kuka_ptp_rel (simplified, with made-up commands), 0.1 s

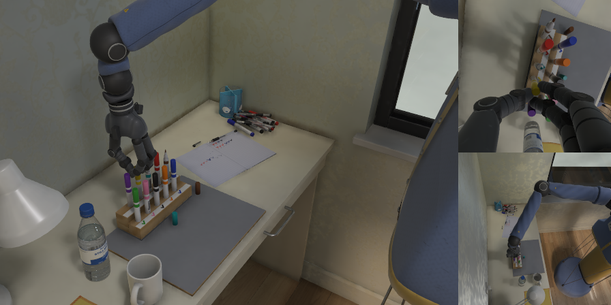R joints 93 19 -121 78 -66 11 -37, 853 -121 174, -7 -5 -100, -99 -12 7, 0, tips 0 -13 175, 15 14 178, -15 2 174. Torso joints 864. Base. Camera 151 670 922, 39 -74 -56, -87 -48 3

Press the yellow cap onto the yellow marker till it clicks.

PTP_REL {A1 0.40, A2 0.23, A3 0.18, A4 0.49, A5 -0.31, A6 0.06, A7 0.15}
